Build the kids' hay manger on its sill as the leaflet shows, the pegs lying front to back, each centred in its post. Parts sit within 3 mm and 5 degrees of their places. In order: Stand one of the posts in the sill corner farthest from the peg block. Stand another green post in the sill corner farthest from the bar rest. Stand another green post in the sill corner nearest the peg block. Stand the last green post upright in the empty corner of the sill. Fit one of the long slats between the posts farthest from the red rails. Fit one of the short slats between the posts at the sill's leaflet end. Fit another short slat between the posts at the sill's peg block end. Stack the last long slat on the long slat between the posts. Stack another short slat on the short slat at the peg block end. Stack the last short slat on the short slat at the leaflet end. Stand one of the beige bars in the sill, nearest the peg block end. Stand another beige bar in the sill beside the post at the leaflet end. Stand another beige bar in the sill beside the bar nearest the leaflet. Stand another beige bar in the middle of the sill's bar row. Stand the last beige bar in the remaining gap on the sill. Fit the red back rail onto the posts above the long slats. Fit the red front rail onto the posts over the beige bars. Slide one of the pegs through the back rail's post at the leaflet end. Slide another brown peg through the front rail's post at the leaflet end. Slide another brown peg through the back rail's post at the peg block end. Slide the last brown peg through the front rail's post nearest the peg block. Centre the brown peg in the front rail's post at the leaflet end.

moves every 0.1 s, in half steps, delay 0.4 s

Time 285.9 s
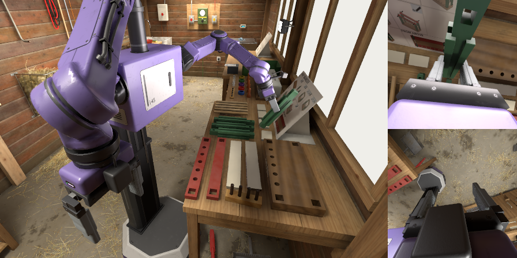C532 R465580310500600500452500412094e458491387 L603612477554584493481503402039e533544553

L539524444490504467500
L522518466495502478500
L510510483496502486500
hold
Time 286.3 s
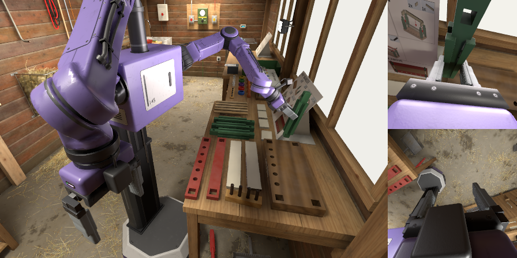C532 R465580310500600500452500412094e458491387 L617613460578561486481502402039e545539538

hold
hold
hold
L500500500
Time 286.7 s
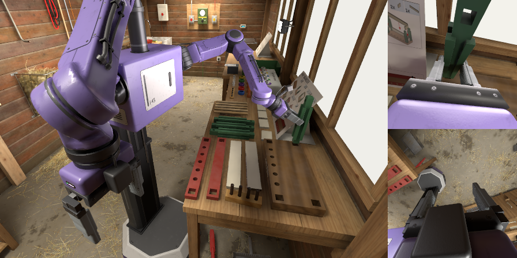C532 R465580310500600500452500412094e458491387 L621616454585550483480500402039e550542530

L499502498
L499506498
L499512498
L500516500
L500518500
L500522500
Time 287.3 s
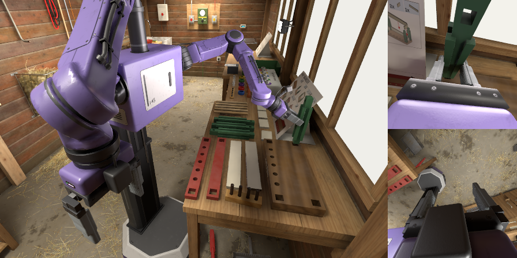C532 R465580310500600500452500412094e458491387 L621617454585550483480500402039e550543529

L498524501
L498530501
L500528500
L500524500
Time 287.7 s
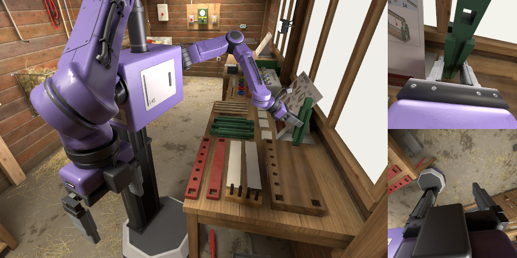C532 R465580310500600500452500412094e458491387 L621619454585550483480500402039e550543529

L500516500
hold
hold
hold
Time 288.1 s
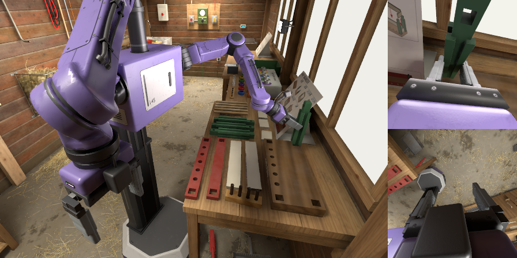C532 R465580310500600500452500412094e458491387 L621623454585550483480500402039e551545527

hold
L500500500500500500519
hold
hold
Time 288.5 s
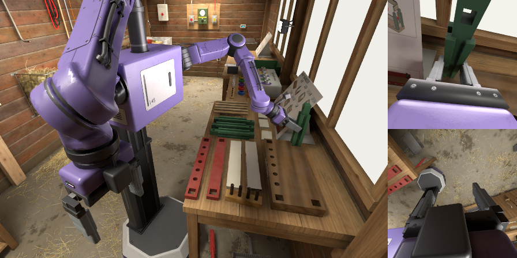C532 R465580310500600500452500412094e458491387 L621625454585550483480500402039e552546526

hold
L496498502
L488494503
L478488505
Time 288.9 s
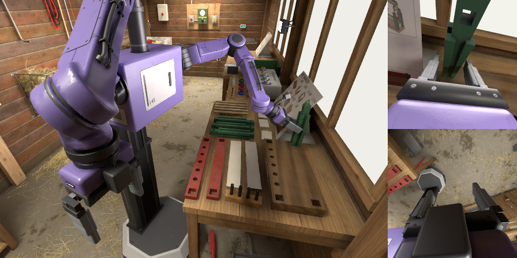C532 R465580310500600500452500412094e458491387 L621625454585550483480500402058e552546526

L468482507
L454470509
L439454511
L429460527502500510500
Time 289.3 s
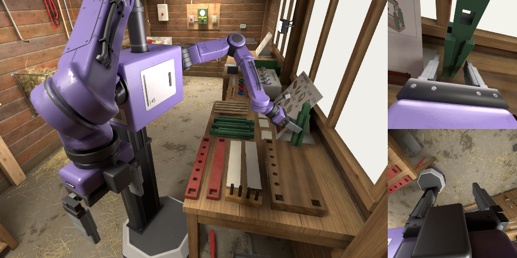C532 R465580310500600500452500412094e458491387 L619624454585550483480500402058e551546527

L420490551505500531500
L414526573510498552494
L409550581513498569500
L405558581513498579500
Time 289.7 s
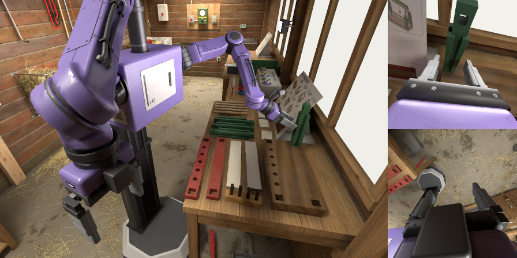C532 R465580310500600500452500412094e458491387 L612619456584551483480500402058e548543533

L403560578513500584500
L401556574514500588500
L402552571514500588500
L402546571515498589500
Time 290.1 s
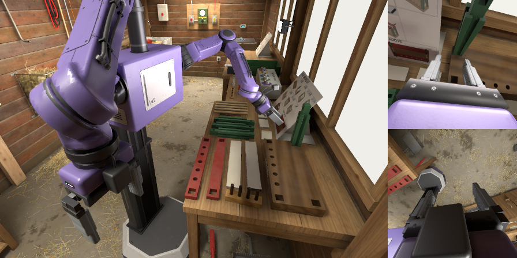C532 R465580310500600500452500412094e458491387 L600622466570570487481501402052e542543543

L402540571515498589500
L404534575515498589500
L405526577515500589500
L409518577515500583500
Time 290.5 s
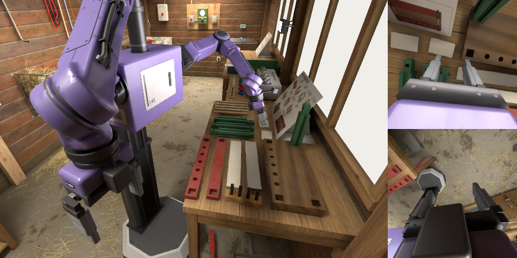C532 R465580310500600500452500412094e458491387 L584632479528596495481500402052e535545551

L417510574513500575500
L429504568510500563500
L441500561509500551500
L459496546507500536500
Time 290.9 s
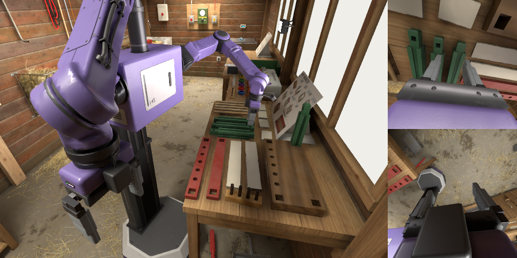C532 R465580310500600500452500412094e458491387 L572637490488599502482500402052e536545551

L476496530505500522500
hold
hold
hold
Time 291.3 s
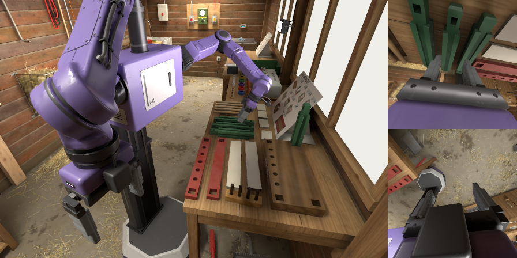C532 R465580310500600500452500412094e458491387 L561637500457590508482500402052e537545549

L498500501
hold
L494512501
L487534501501498502500
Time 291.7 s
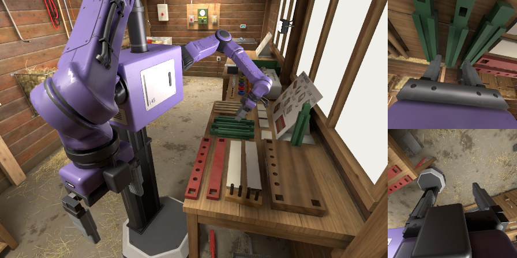C532 R465580310500600500452500412094e458491387 L559637502451587509482500402052e537544549

L481554502
L477568503
L477566503
L480558504
L486542502
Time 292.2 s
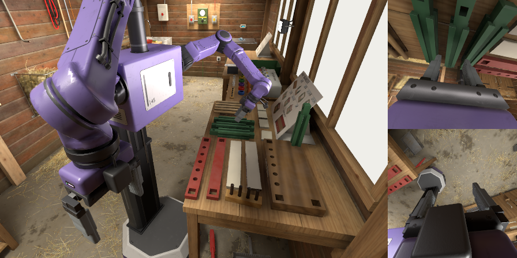C532 R465580310500600500452500412094e458491387 L558639503451587509482500402052e537545549

L490528502
L496516500
hold
L498504501499500498480
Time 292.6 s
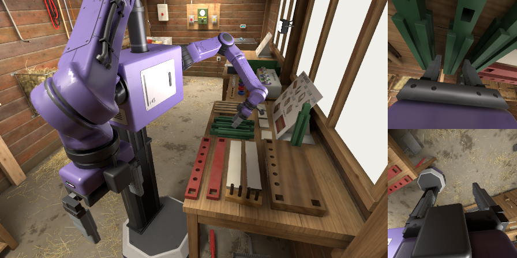C532 R465580310500600500452500412094e458491387 L555649503450586509482500402052e540547547

hold
L498500501
L500500500500500500500
L500496500
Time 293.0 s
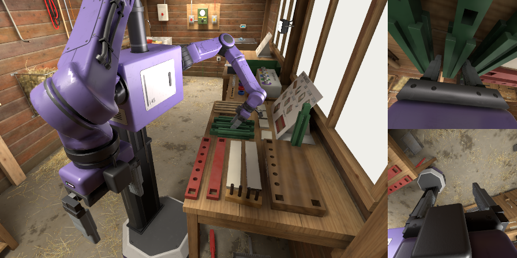C532 R465580310500600500452500412094e458491387 L554652503450586509482500402047e541549546

L500486500
L500470500500500500490
L499450498
L499434498
L500420500
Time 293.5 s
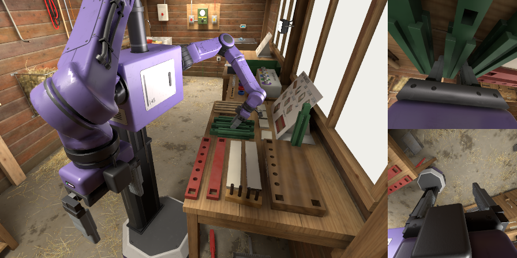C532 R465580310500600500452500412094e458491387 L554652503451586509482500402039e540549546

L500428500
L500450500
hold
hold
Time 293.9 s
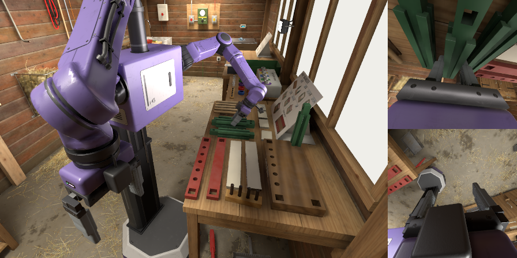C532 R465580310500600500452500412094e458491387 L554643503451587509483500402039e536547551

hold
hold
hold
L509488472499500492500
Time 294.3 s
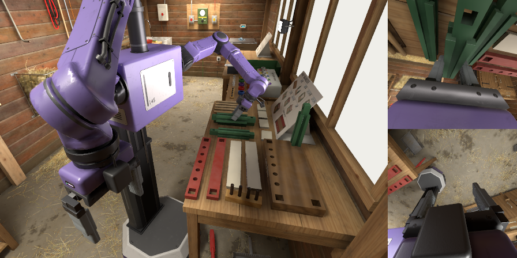C532 R465580310500600500452500412094e458491387 L554637503451587509482500402039e534547553

L522474440496500482500
L534460400493500470500
L543452370491500460500
L550450349490500452500
L551450338488500448500
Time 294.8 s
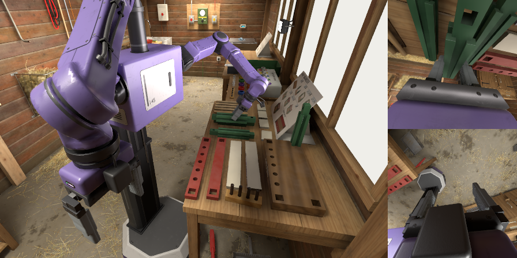C532 R465580310500600500452500412094e458491387 L554636502452587509482500402039e535546552

L552452331487500445500
L553452328486502443500
L554456325485502441500
L553458324485502441500
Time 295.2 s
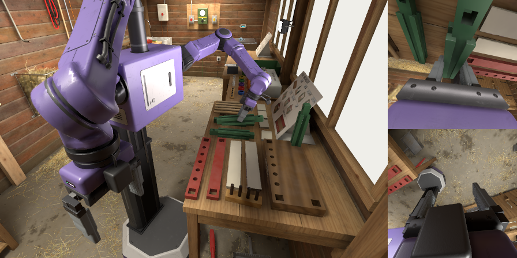C532 R465580310500600500452500412094e458491387 L560631486468594506482501402039e539541546

L553460324484502439500
L553460324486502438500
L554464325486502438500
L556466325485502437500
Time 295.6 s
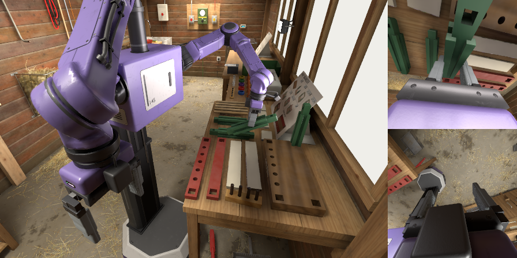C532 R465580310500600500452500412094e458491387 L568624461496600501482500402039e546533532

L558468324485502437500
L558470324485502437500
L560474323487502436500
L561478325487502436500
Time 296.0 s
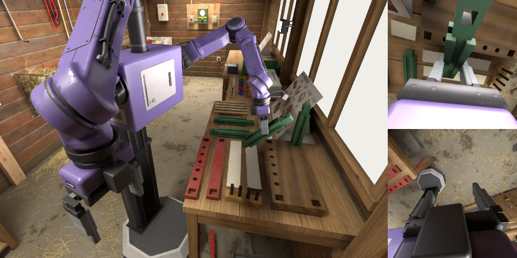C532 R465580310500600500452500412094e458491387 L577618435527596495481500402039e550527512

L563484326488502438500
L566492331487502440500
L564500347488502448500
L560510369490502458500
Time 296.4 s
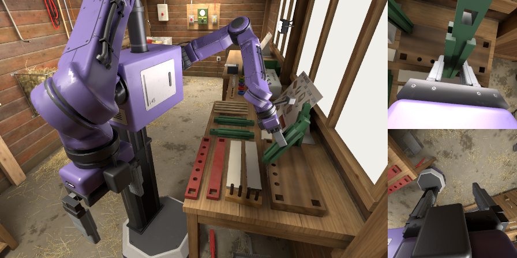C532 R465580310500600500452500412094e458491387 L587614406559580488480500402039e548527480

L552514399492502473500
L542518427
L529512457
hold
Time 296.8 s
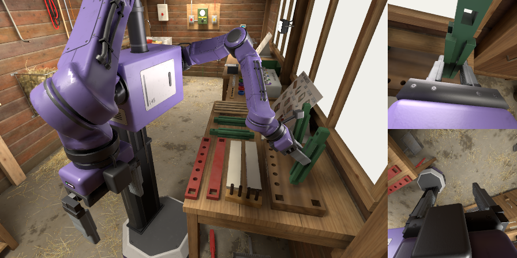C532 R465580310500600500452500412094e458491387 L596614381580559484480501402039e541539458

L510500493
hold
hold
hold
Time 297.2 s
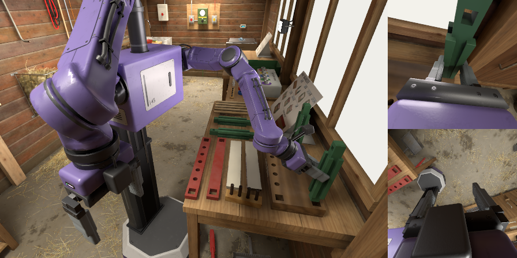C532 R465580310500600500452500412094e458491387 L602616369584551482480500402039e538549451

L500500500499498498500
L500502500
L500508500
L500512500
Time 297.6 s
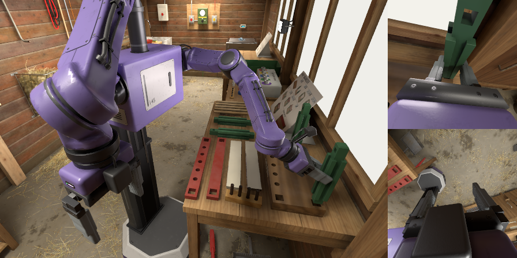C532 R465580310500600500452500412094e458491387 L603616369584551482479500402039e537550451

L500516500
L500518500
L500522500
L500526500
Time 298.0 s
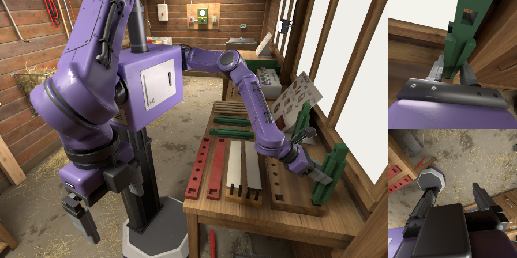C532 R465580310500600500452500412094e458491387 L603617368585550483480500402039e537551450

L500530500
L500528500
L498524501
L498516501
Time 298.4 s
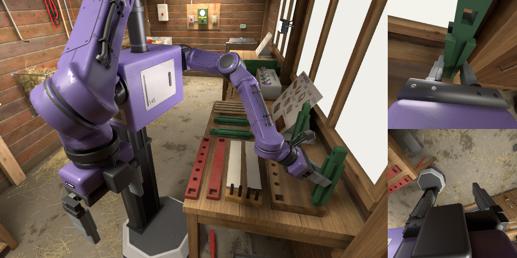C532 R465580310500600500452500412094e458491387 L603620368585550483480500402039e536553450

hold
L500504500
hold
hold
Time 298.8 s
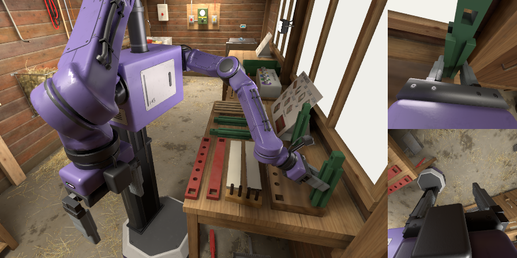C532 R465580310500600500452500412094e458491387 L603624368585550483480500402039e536556449

hold
L500500500500500500519
hold
hold
hold
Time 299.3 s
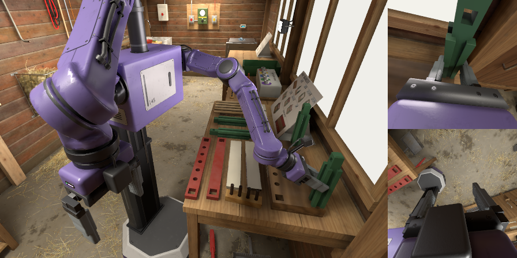C532 R465580310500600500452500412094e458491387 L603625368585550483480500402039e535558449

hold
L493496503
L485490505
L475484507
L464476507
L448460510
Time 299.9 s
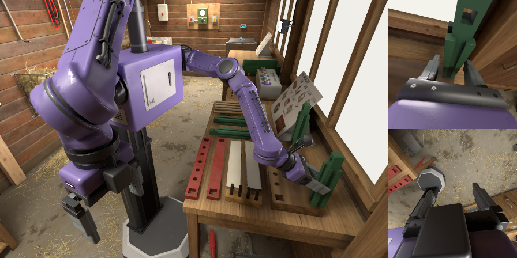C532 R465580310500600500452500412094e458491387 L603625368585550483480500402058e535557449

L436450519501500502500
L442462552504500518500
L454484590508500534494
L463506624511500550500
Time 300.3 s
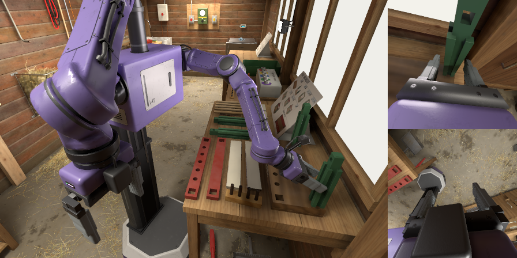C532 R465580310500600500452500412094e458491387 L599623369585550483480500402058e536552450

L466518646512500558500
L464524656511500561500
L459526660511500561500e550462648
L457526661513500560500
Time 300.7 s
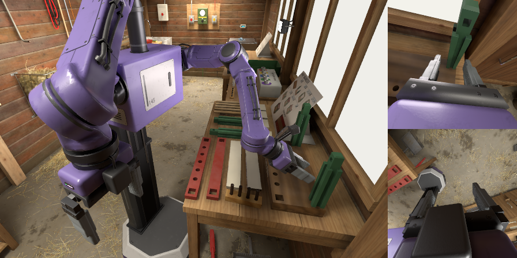C532 R465580310500600500452500412094e458491387 L591618375582555483480500402052e539542455

L455526662513500560500
L456526664512500558500
L457528665512500558500
L458528667512500558500
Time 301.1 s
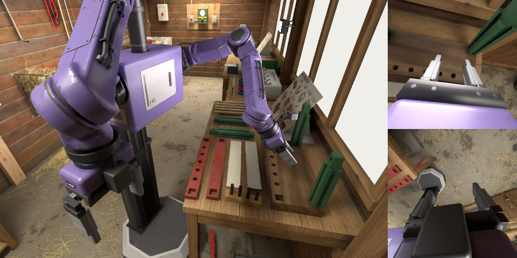C532 R466580310500600500452500412094e458491387 L587621397562577487480500402052e549534475

L458528667512500558500
L457526665512500556500
L457526665512500556500
L460524666512498556500
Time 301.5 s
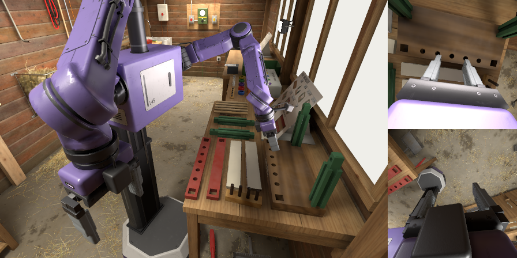C532 R465580310500600500452500412094e458491387 L580624422537593493479500402052e553532498

L462524667512498556500
L464522667512498556500
L467522668512500556500
L469522667512500556500
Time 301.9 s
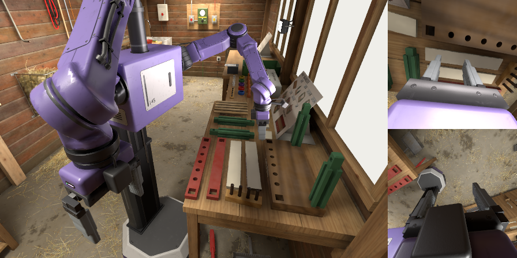C532 R465580310500600500452500412094e458491387 L574629450505600499479501402052e550536524

L471522668512500556500
L477520667511500554500
L482518663510500552500
L490514651510500548500
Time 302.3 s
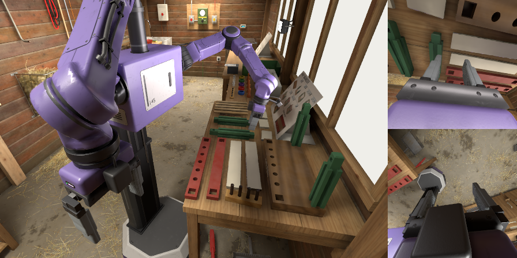C532 R465580310500600500452500412094e458491387 L569632475477597505480501402052e544540538

L495512633508500542500
L502510608507500536500
L505508585506500528500
L505504557505500517500
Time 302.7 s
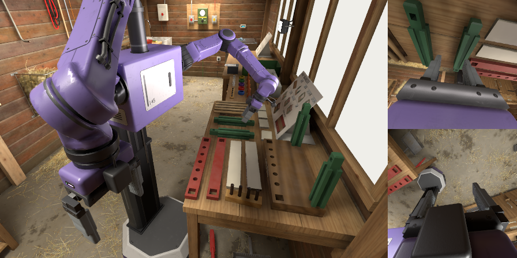C532 R465580310500600500452500412094e458491387 L566635497455589510480500402052e541543544

hold
hold
hold
hold
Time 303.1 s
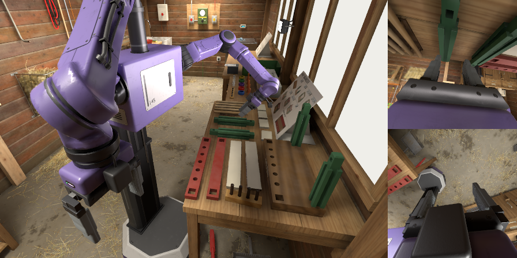C532 R465580310500600500452500412094e458491387 L565637515437577512480499402052e542544543

hold
L490522502
L479542503
L471560504
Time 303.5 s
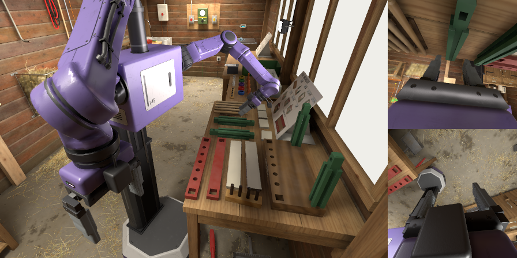C532 R465580310500600500452500412094e458491387 L566637519435574513480500402052e543544542

L469564505
L472556506
L478546505
L484532503
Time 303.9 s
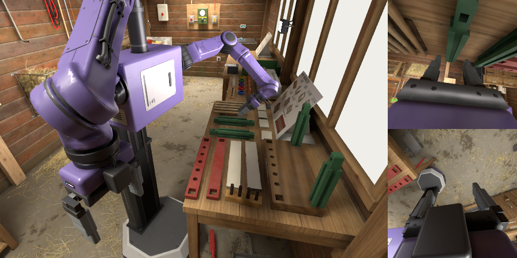C532 R465580310500600500452500412094e458491387 L564642519434574514480500402052e543546542

L490520502
hold
L498504501500500500480
L500502500
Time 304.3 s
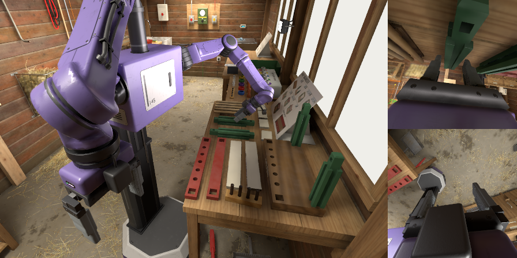C532 R465580310500600500452500412094e458491387 L560649520434574514480500402052e544549542

hold
hold
L500500500
L500492500
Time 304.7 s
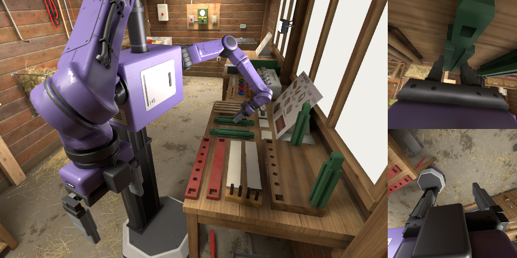C532 R465580310500600500452500412094e458491387 L559651520434574514480500402039e544550542

L500482500500500500490
L500460500
L499442498
L499424498
L497420499
L498438501
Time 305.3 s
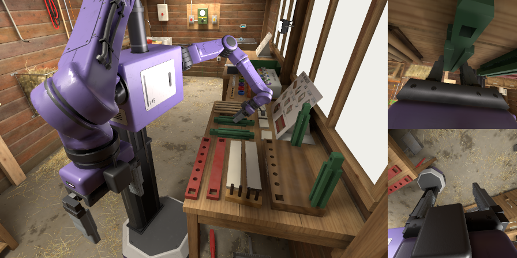C532 R466580310500600500452500412094e458491387 L559649520435574514480500402039e543549543

hold
hold
hold
hold
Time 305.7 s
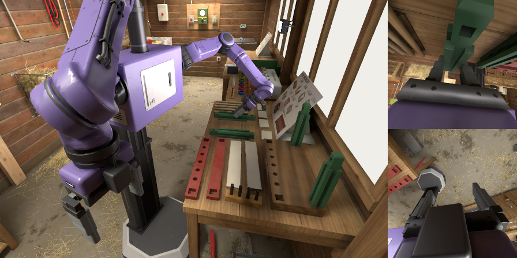C532 R465580310500600500452500412094e458491387 L559640520435575513480500402039e540546547

hold
L499488472499500492500
L498476442497500484500
L501464403494500472500
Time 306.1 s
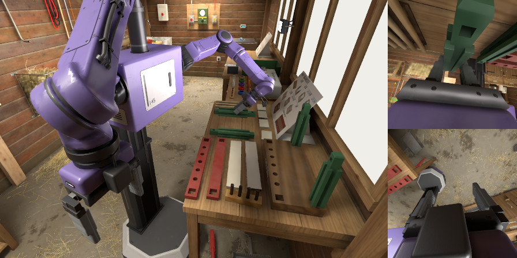C532 R465580310500600500452500412094e458491387 L559636520435574514480500402039e538545548

L502458377493500464500
L507454357490500457500
L509452345488500453500
L512452339489500450500
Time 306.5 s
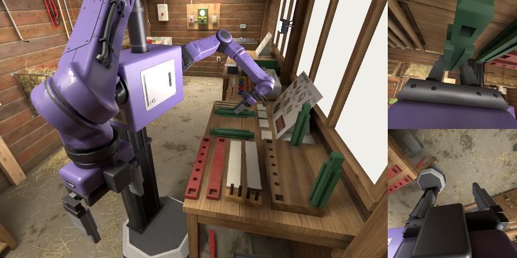C532 R466580310500600500452500412094e458491387 L559634516438577513480500402039e537544549

L513454337488500448500
L516458333487500447500
L516460333486500447500
L517462331486500447500
